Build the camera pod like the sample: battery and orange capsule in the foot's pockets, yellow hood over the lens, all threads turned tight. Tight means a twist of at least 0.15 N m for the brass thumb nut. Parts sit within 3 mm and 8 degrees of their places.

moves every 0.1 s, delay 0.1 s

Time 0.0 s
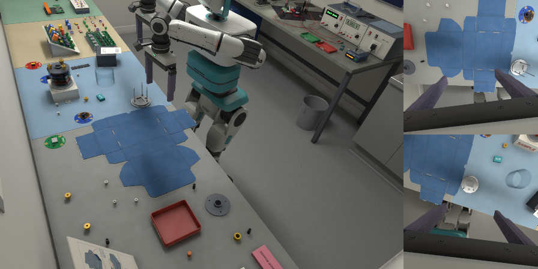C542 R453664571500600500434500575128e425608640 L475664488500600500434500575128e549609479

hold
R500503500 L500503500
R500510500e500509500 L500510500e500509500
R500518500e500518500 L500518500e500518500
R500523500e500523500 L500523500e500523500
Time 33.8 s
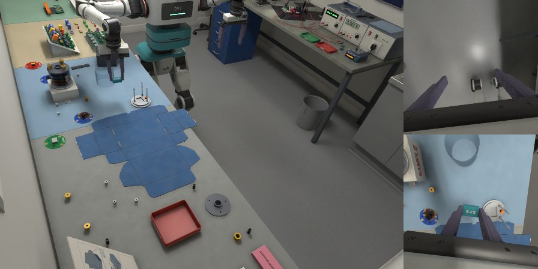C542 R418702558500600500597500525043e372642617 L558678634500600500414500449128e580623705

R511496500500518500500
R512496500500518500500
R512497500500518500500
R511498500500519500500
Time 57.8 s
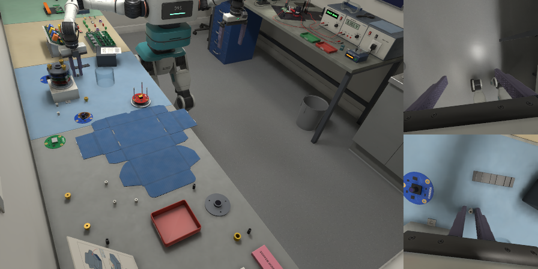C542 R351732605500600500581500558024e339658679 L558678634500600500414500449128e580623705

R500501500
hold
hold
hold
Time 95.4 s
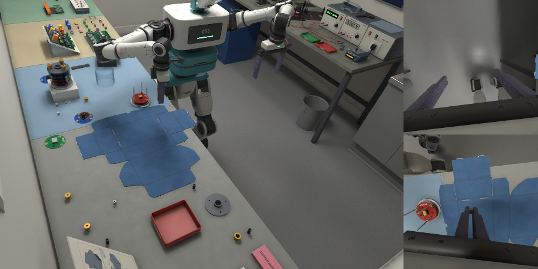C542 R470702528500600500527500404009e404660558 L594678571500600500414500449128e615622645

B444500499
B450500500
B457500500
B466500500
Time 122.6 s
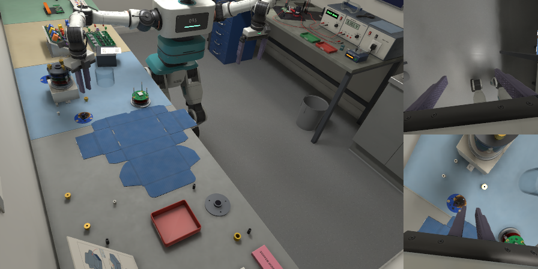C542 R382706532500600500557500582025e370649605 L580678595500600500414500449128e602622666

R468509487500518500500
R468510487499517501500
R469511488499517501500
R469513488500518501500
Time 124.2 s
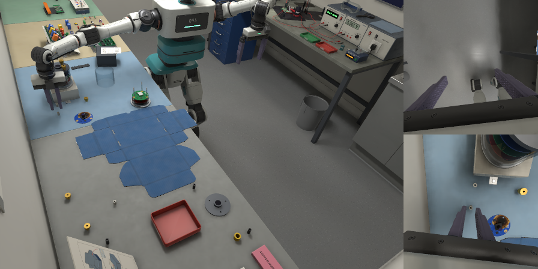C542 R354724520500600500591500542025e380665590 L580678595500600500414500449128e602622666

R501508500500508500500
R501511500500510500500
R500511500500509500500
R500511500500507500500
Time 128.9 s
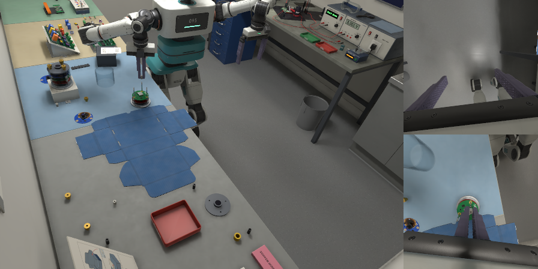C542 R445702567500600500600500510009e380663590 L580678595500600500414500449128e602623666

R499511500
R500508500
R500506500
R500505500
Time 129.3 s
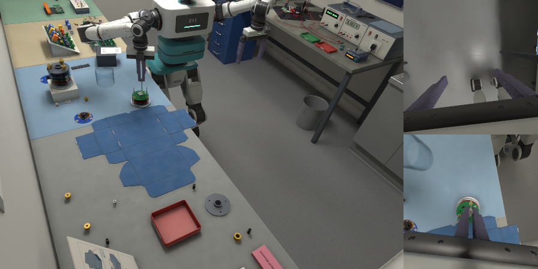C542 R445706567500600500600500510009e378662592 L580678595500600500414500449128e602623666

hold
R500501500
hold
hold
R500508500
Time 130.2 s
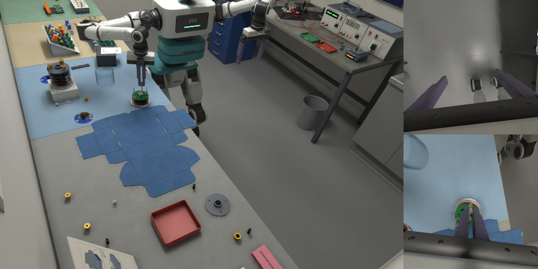C542 R445716567500600500600500510009e376661595 L580678595500600500414500449128e602623666

R500513500500500500510
R500506500500500500507
hold
hold
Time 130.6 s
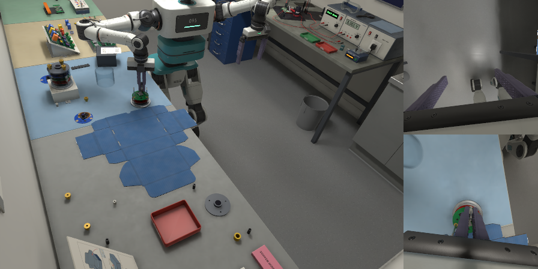C542 R445721567500600500600500510010e376660595 L580678595500600500414500449128e602623666

hold
hold
hold
hold
R500492500
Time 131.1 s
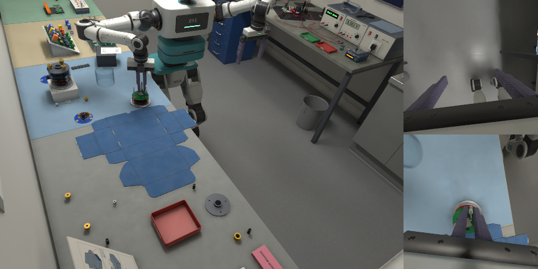C542 R445721567500600500600500510016e376660595 L580678595500600500414500449128e602623666

R500483500
R501471500
R501464500
R500470500
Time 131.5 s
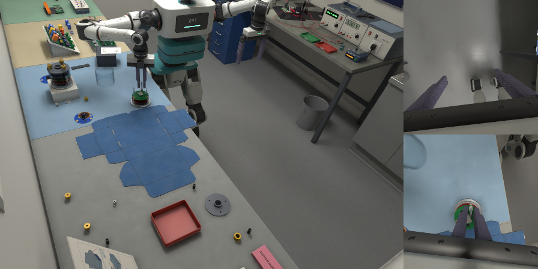C542 R445712567500600500600500510016e377662593 L580678595500600500414500449128e602623666

R499482500
R500492500
R500498500
hold
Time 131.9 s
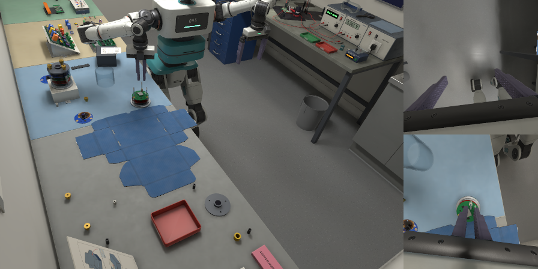C542 R445704567500600500600500510016e379663591 L580678595500600500414500449128e602623666

hold
B501500500
B505500500
B512500500
B521500500
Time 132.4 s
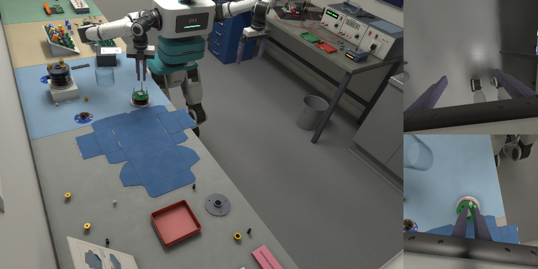C542 R446704566500600500600500510016e380663589 L581678594500600500414500449128e604623664

B530500500
B538500500
B544500501
B550500501
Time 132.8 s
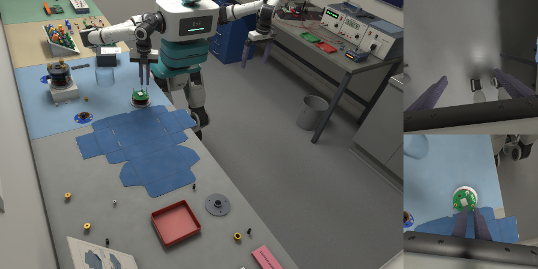C542 R453705554500600500600500510016e388663576 L588678582500600500414500449128e612623650

B556500500
B561500500
B565500500
B567500501
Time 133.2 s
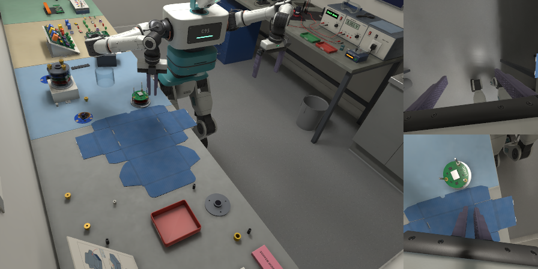C542 R466705532500600500599500510016e402663553 L601678560500600500414500449128e625623627

B568500501
B568500500
B568500500
B566500501
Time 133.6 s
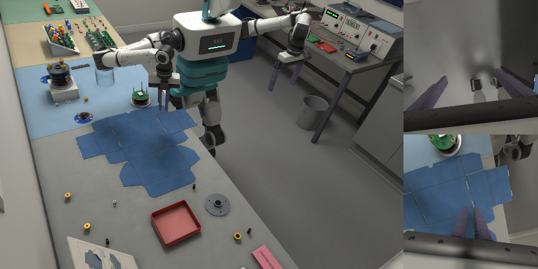C542 R482705506500600500599500510016e417663526 L617678533500600500414500449128e640623601

B563500501
B559500500
B554500500
B548500500
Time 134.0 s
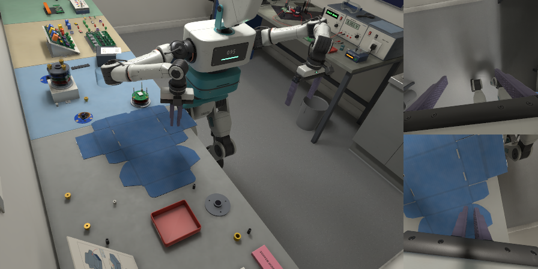C542 R496705482500600500599500510016e431663503 L631678510500600500414500449128e654623579

B541500500
B534500500
B526500501
B518500501
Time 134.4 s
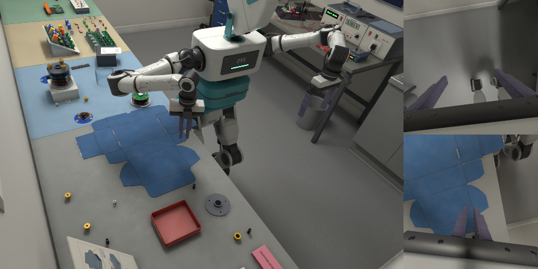C542 R505705467500600500599500510016e439663489 L640679495500600500414500449128e662623565

B509500500
hold
hold
hold
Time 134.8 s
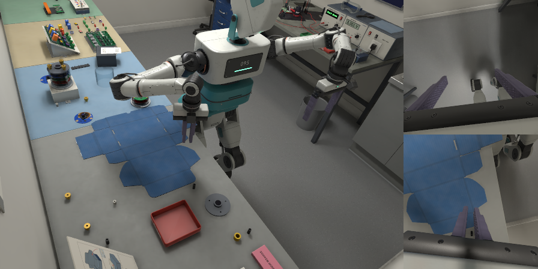C542 R506705464500600500599500510016e440663488 L642678492500600500414500449128e663623563

hold
hold
hold
R497495497500499500509
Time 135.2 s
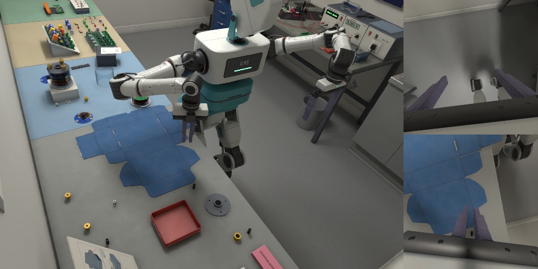C542 R506705464500600500599500510016e440663488 L642678492500600500414500449128e663623563

R492490492500498500500
R481488483500497500500
R471490474500495500500
R465495468500495500500
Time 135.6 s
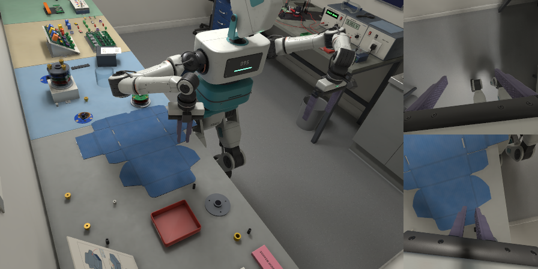C542 R499700456500600500599500515025e438660490 L642678492500600500414500449128e663623563

R462499466500495500500
R462501466499494500500
R462503466499494501500
R462506465499494501500
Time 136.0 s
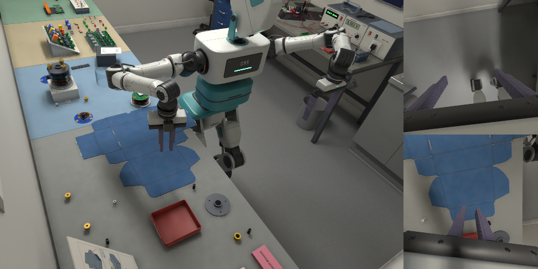C542 R483700441500600500597499524025e435656494 L642678492500600500414500449128e663623563

R462508465499494501500
R462509465499494501500
R463511466499494500500
R464513465499494500500
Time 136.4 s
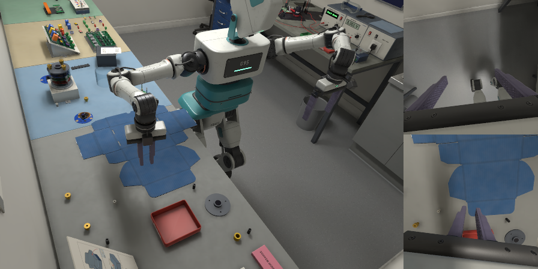C542 R466704425501600501595499533025e438661490 L642678492500600500414500449128e663623563

R464515466499494501500
R465519467499494501500
R467523468499495501500
R471527472499495502500
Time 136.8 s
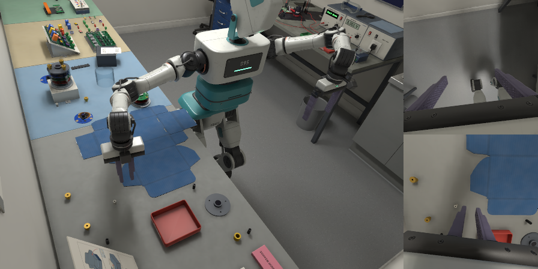C542 R451712410502600501591498540025e446667482 L642678492500600500414500449128e663623563

R477530477499496502500
R486526485
R494519492
R498510497
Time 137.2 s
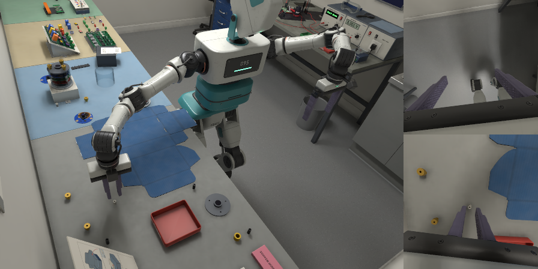C542 R445723404500600500590499544025e451670477 L642678492500600500414500449128e663623563

hold
R501500499
hold
hold
R500505500
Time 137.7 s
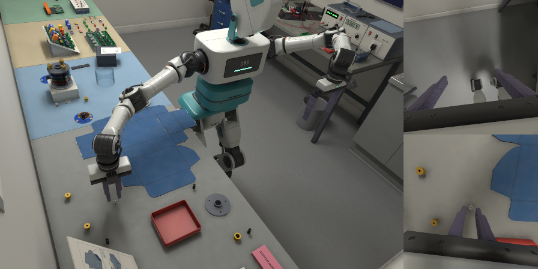C542 R445724403500600500590500544025e451670477 L642678492500600500414500449128e663623563

R500510500
R500514499
R501516499
R501514500
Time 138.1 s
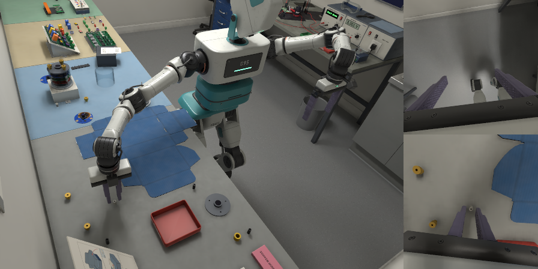C542 R445729403500600500590500544025e451672478 L642678492500600500414500449128e663623563

R500510500
hold
R500501500
R500500500
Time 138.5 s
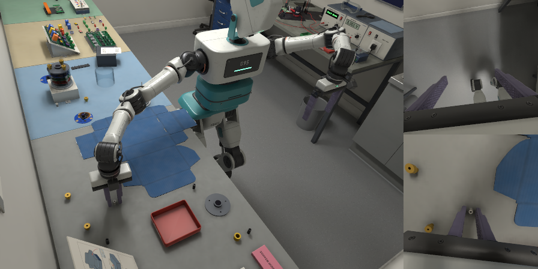C542 R445732403500600500590500544025e451673478 L642678492500600500414500449128e663623563

R500500500500500500475
hold
hold
hold
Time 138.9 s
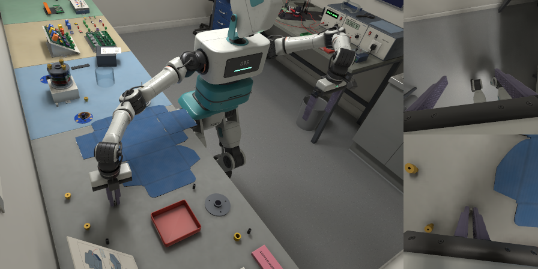C542 R445732403500600500590500544010e451673478 L642678492500600500414500449128e663623563

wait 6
R499501501
hold
hold
hold
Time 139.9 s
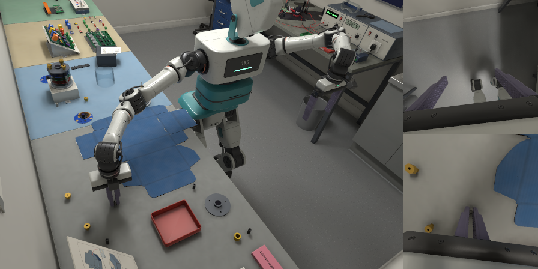C542 R445733403500600500590500544009e451673478 L642678492500600500414500449128e663623563

R500493500
R500485500500499500500
R501476501500494500500
R504470503500489500500
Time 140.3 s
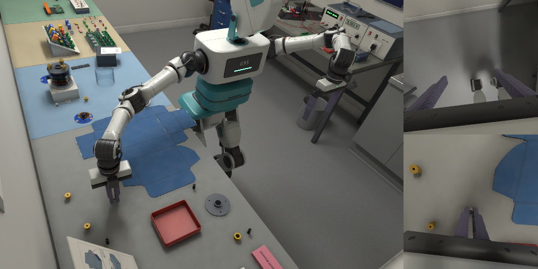C542 R445726404500600500588500547009e450671478 L642678492500600500414500449128e663623563

R508469505500485500500
R513471508501483500500
R518474510501483500500
R521477512500483500500
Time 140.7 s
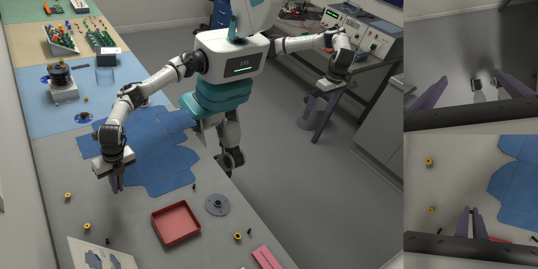C542 R450713407499600500574501567009e448668479 L642678492500600500414500449128e663623563

R523481514500483499500
R524483515501483499500
R526485515501483500500
R527487516501482500500
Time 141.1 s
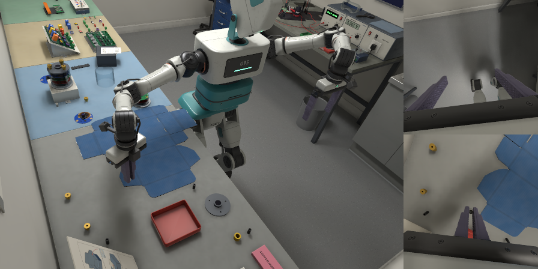C542 R461705414499600499554501584009e445666482 L642678492500600500414500449128e663623563

R527489516501482499500
R527490516501483499500
R528492516500483499500
R528493517500483499500e497495502
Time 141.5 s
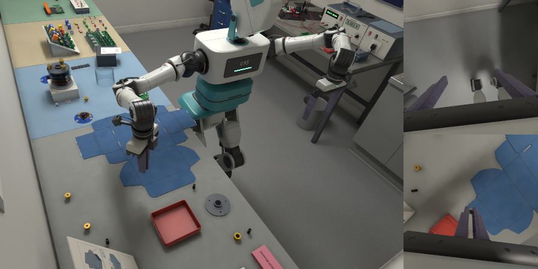C542 R472701421500600499529501596009e444665483 L642678492500600500414500449128e663623563

R528494517501483500500e498493501
R529495517501483500500e500494499
R529496517500483499500
R529497517500483499500
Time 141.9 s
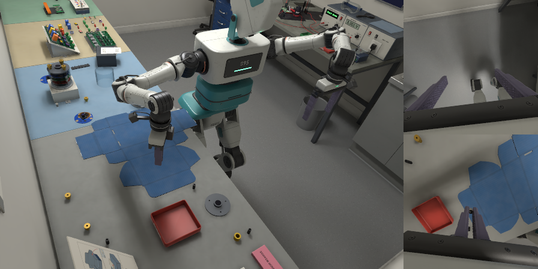C542 R485699429499600499503501600009e443663484 L642678492500600500414500449128e663623563

R528499517501483499500
R529500516501483500500e505500494
R530502517501485500500
R529504516500488499500
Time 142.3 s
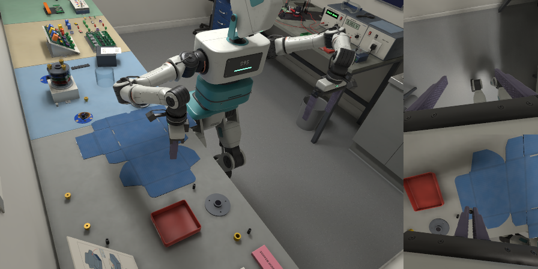C542 R497699437499600500478500598009e446663481 L642678492500600500414500449128e663622563

R522508513500493499500
R514509508
R506505504
hold
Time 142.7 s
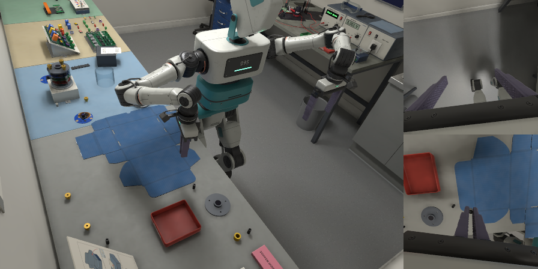C542 R504702442500600500472500596009e447665480 L642678492500600500414500449128e663622563

R500500500
hold
B499500500
B495500500
B489500500
B481500500
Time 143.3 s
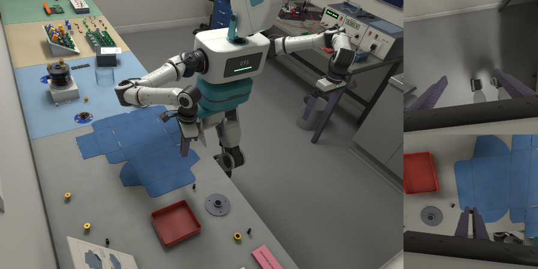C542 R503702443500600500472500596009e446665482 L641679493500600500414500449128e662622565

B472500500
B464500500
B457500500
B452500500
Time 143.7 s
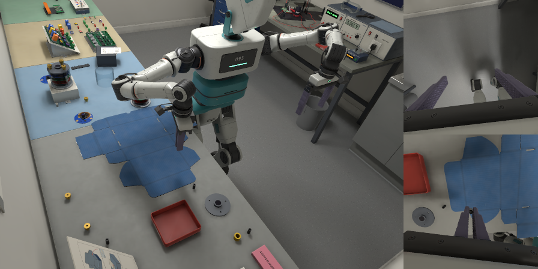C542 R497702454500600500472500596009e438665495 L634679505500600500414500449128e654622578

B446500500
B441500500
B437500499
B435500499
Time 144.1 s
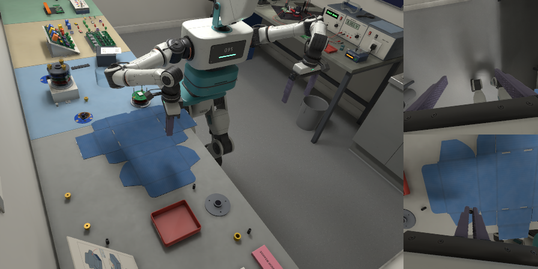C542 R484702476500600500472500596009e425664517 L621678526500600500414500449128e641622600

B433500500
B431500500
B430500500
B431500500
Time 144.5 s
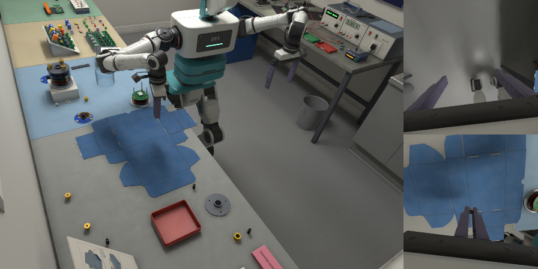C542 R468702502500600500472500596009e409664544 L606678552500600500414500449128e626622626

B433500500
B436500500
B440500500
B445500500
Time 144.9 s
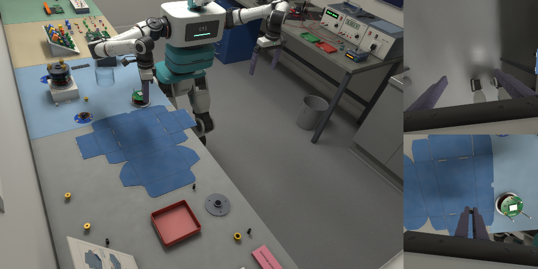C542 R453702527500600500472500596009e395664568 L591678577500600500414500449128e611622651

B450500500
B455500500
B462500499
B469500499
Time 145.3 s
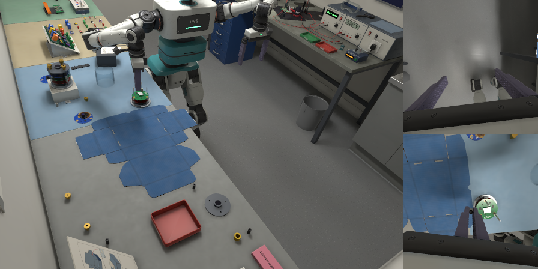C542 R442702546500600500472500596009e384664586 L580678596500600500414500449128e601622668

B477500500
B485500500
B493500500
hold
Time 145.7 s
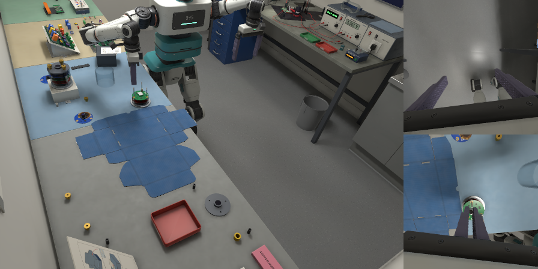C542 R438701554500600500472501596009e380664592 L575678604500600500414500449128e597622675

hold
hold
hold
hold
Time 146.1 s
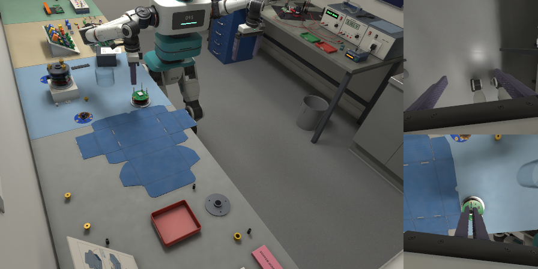C542 R438702553500600500472500596009e381664592 L575678604500600500414500449128e597622675

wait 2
R499506501
R498511501
R499511501
R500508500
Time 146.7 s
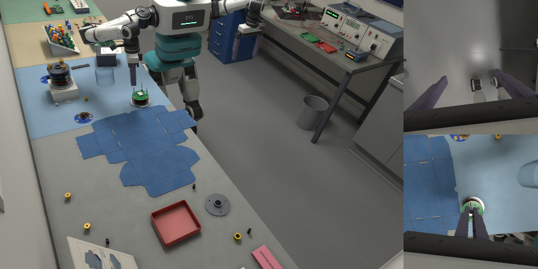C542 R437705554500600500472500596009e379665594 L575678604500600500414500449128e597622675

R500507500
R500506500
hold
hold
